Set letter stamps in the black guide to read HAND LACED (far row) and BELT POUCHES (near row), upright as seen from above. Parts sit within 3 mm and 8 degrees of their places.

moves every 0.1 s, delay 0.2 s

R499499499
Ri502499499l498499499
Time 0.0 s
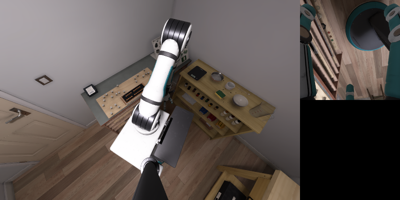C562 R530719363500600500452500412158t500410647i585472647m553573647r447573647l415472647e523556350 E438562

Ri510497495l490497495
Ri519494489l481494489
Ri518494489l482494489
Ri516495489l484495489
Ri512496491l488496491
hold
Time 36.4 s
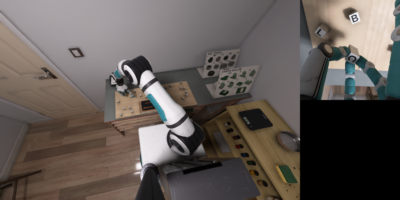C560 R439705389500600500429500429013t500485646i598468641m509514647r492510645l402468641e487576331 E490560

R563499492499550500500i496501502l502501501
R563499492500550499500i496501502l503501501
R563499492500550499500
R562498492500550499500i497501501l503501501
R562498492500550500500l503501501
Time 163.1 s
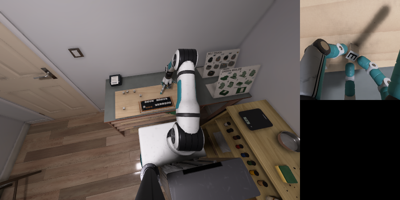C560 R544720420500600500437500578026t500480646i613464629m513517646r488517646l388463630e542580352 E490560

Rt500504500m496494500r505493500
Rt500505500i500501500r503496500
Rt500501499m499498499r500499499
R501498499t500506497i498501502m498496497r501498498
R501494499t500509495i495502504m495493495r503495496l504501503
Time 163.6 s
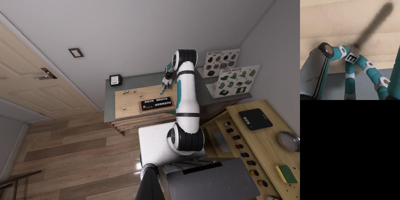C560 R544721420500600500437500578016t500484647i613463629m510514648r492512647l388463630e542581353 E490560

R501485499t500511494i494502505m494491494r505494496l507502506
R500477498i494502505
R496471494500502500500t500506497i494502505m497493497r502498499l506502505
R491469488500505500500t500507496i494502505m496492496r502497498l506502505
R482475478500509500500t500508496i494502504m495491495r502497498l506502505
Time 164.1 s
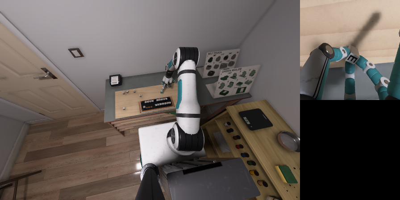C560 R544714419500600500438500578013t500486646i606466634m510514647r492510645l394465635e542577351 E490560

R473484467500513501500t500509495i494502504m494490494r503497498l506502504
R466493458499517501500i493502504l503501502
R462497453499519500500i493502504
R461499451500520500500i493502504l502501501
R461499451500520500500i494502503m495490494
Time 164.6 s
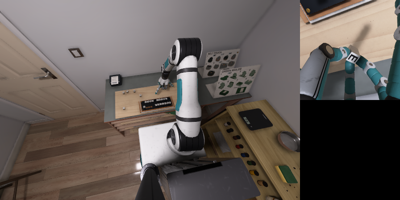C560 R530705404500600500457500590013t500486646i597469641m510514647r493509645l401468641e536563342 E490560

R461499451499520501500
R461499451499520501500i497501502l503501502
R461499451500520500500
R462500452500520500500
R465501456500518501500
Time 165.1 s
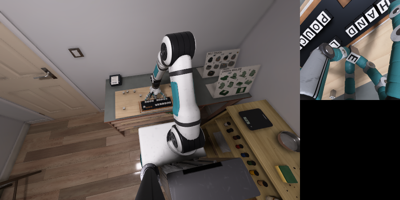C560 R509705378500600500493500600012t500486646i590471645m510514647r493509645l404469642e523553333 E490560

R471502463499516501500
R480504474499512501500
R488508483499507501500
R495513492500503501500
R499515497
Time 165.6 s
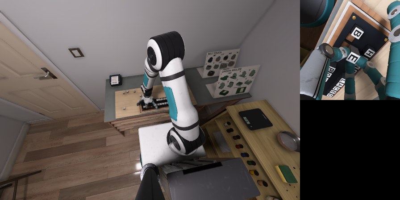C560 R493707360500600500521500598012t500486646i589471645m510514647r493509645l406469643e512550325 E490560

R501513500m495489494r503499498
R502508500
R502503499
hold
hold
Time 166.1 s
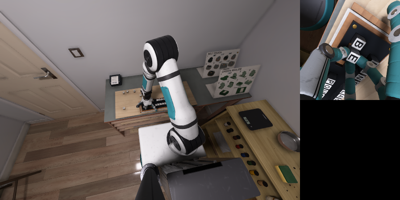C560 R492714358500600500522500598013t500486646i589471645m510514647r493510644l406469643e509555328 E490560

hold
R500500499
R500501499
R501501499r502499499
R502502500
R502504499
R501503499
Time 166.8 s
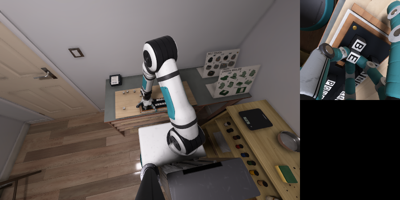C560 R492714358500600500522500598013t500486646i589471645m510514647r493510644l406469643e508555329 E490560

hold
hold
R501500499
R502502499t501507496m496491495r501499500
R502502499t500502499m499497499
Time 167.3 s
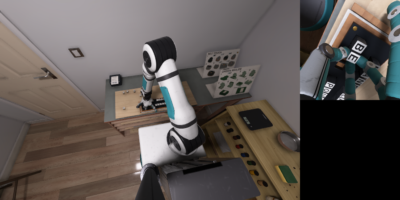C560 R492716358500600500522500598013t500486646i589471645m510514647r493510644l406469643e508556330 E490560

R501501499t500499500m500501500r500500499
Rr500501500
R501498499t500499500m500501500r499501500
R501495500m501500500r499502500
R501491500t500497500m502502500r498503500
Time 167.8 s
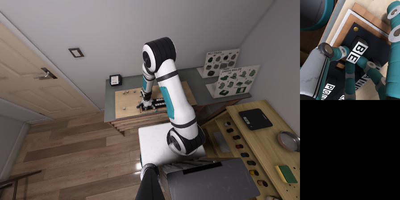C560 R492717358500600500522500598015t500485646i589471645m511515647r493510645l406469643e507557330 E490560

R501485499t500493499i508497496m503504499r496505500l494498496
R501482499500499500500t500494500i513496492m502503499r496505501l490497493
R498484502500494500500i516495489m501501500r496505502l486496490
R495490505500488500500i514495489
R489494510500477500500i511496491l491497492
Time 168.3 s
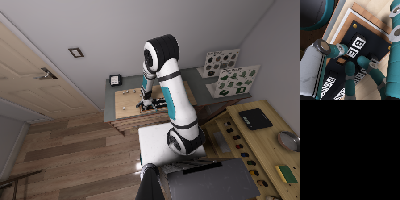C560 R492711358500600500521500598025t500479646i596469642m513518646r489515645l401468640e509553327 E490560

R484496514500466500500
R479498518500457500500i504499497l496498496
R476499520500451500500i503499498
R475499521500449500500
R475499522500449500500
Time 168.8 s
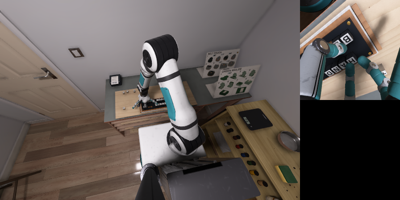C560 R485708365500600500472500596029t500478647i611464630m513518647r487518646l389464630e507553327 E490560

R475499522500448500500
R475499522500448500500
R476499521500448501500
R475499521501448501500
R475499522501449501500
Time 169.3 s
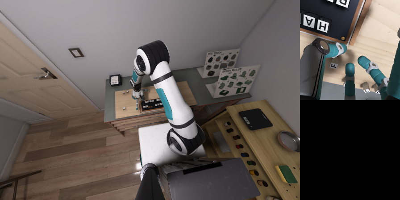C560 R471708377501600499406501533029t500478647i613463629m513518647r487518646l387463629e502560330 E490560

R475499522500449500500
R476499522500448500500
R475498521501448500500
R475498521501449501500
R475499521500449501500
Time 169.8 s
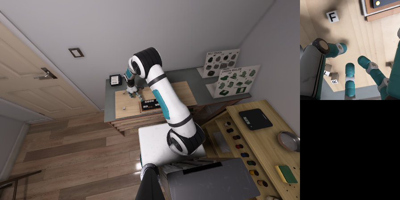C560 R458708389500600499419500442029t500478647i613463629m513518647r487518646l387463629e496569333 E490560

R476499522500448500500
R476499521500449500500
R478501519500454501500
R481504516501460501500
R487509511501471501500
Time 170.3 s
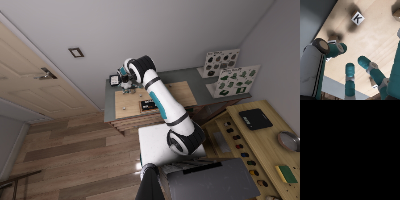C560 R444708401501600499500499400029t500478647i613463629m513518647r487518646l387463629e491581337 E490560

R493513506501482500500
R498513503500492500500
R500509501
R502505499
hold
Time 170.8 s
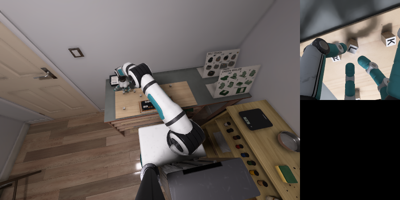C560 R437714406501600500545500411029t500478647i613463629m513518647r487518646l387463629e488593339 E490560

hold
hold
hold
R501502499
R502506498t500502500m498498500r501499500
R502510498t500502499m499498499
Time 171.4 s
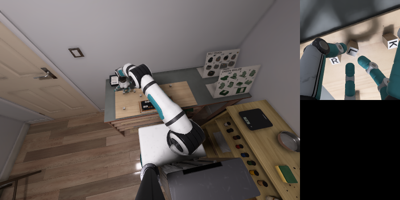C560 R437715406500600500545500411029t500478647i613463629m513518647r487518646l387463629e488594339 E490560

R502511499t500505498i498501502m497496498r503496498l503501503
R502508499t500502500i500501500m498497500r501498500l500501500
R501504499t500505501m498497500r502497500l499500500
Rt500502501i501500499m498497501r502498501
Rt500504500m497496500r502497500
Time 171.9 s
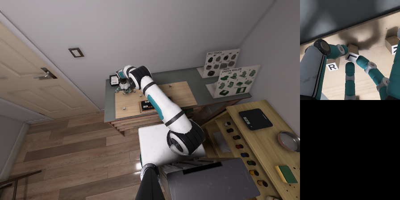C560 R438720406500600500545499411022t500481645i612464630m511515646r489515646l389464630e488597340 E490560

Rt500499500m500500499r503496500
Rm500500499r503496500
Rt500502499m498497499r500499500
Rt500507497i497500502m496494498r501498498l501500500
R501497500t500509497i494501505m495493497r502497497l504501504
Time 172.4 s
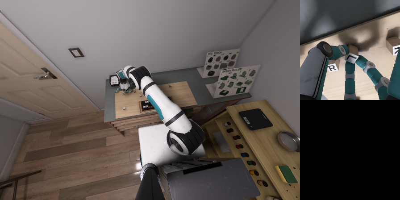C560 R438721406500600500545500411017t500482647i613464629m510514647r492512647l388464630e487598340 E490560

R501493500t500506497i494502505m496494497r502498498l506502505
R501485499t500506497i494502505m496493496r502498498l506502505
R502476498501501501500i494502505m496492496l505502504
R504469497501505501500i494502505l506502504
R508468494500512500500t500507496i494502504m495491495r503497498
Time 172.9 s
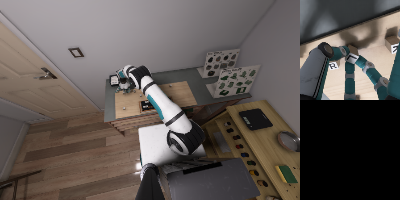C560 R438718406500600500545500411014t500485646i607465634m509514647r492511646l394466636e488596340 E490560

R514476490499524500500t500508496i494502504l504501503
R520485485499534500500t500509495i494502504m495490494r504496497l506502503
R525492481500543500500i493502504l505502503
R528496478500549500500l502501501
R530499477500552500500i496501502l503501502
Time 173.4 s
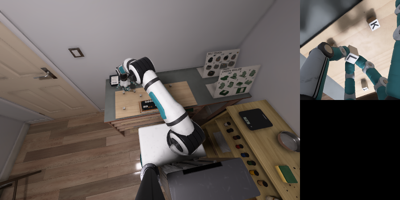C560 R443706402500600500513500401014t500485646i598468641m509513647r492510645l402468641e491581337 E490560

R530499478499553500500i496501502r503497498
R529499478499553500500
R529499478499552500500
R530499477500552499500
R530498478500553499500
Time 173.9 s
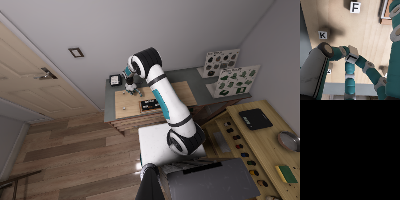C560 R458705391499600500428500431013t500485646i591470644m509513647r492510645l407470644e497568333 E490560

R529498478500553500500
R529499478499552500500
R529499477499552500500
R529499478500553500500i499501500m494489494r503498498l499500499
R530499477500553500500
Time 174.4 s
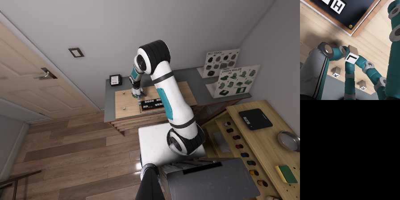C560 R473705379500600500402500521013t500485646i590470645m509513647r492510645l408470644e503559329 E490560

R530499478500552500500
R529499478500552500500l502500501
R528499478499551500500
R527500480499547500500
R523502483500540500500
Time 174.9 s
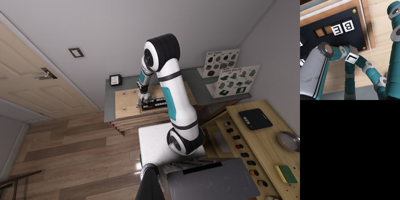C560 R488705367500600501462499592014t500485646i589471645m509513647r492511645l407470644e510552326 E490560

R517505487500529500500
R510508492500518500500
R505513496500508500500
R502515498m494488493r503498499
R501511500500500500500
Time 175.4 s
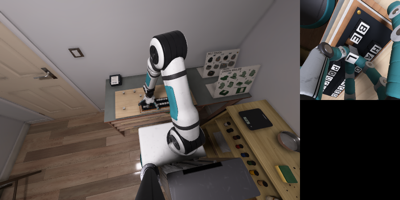C560 R497708360500600500525500597014t500485646i589471645m509513647r492511645l409470645e514550326 E490560

R501505499
hold
hold
hold
R501500500500499500500
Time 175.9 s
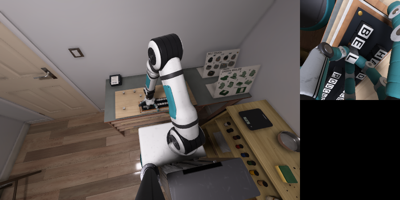C560 R498713359500600500527500596014t500485646i589471645m509513647r492511646l409470645e512554329 E490560

R500501501500498500500
R500502500500498500500
R501502500
R501501500
R501501499
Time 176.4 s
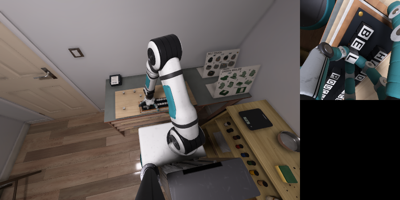C560 R498714359500600500524500597014t500485646i589471645m509513647r492511646l409470645e512554330 E490560

R501503499
R501504499
Rm494487492r503499498
hold
hold
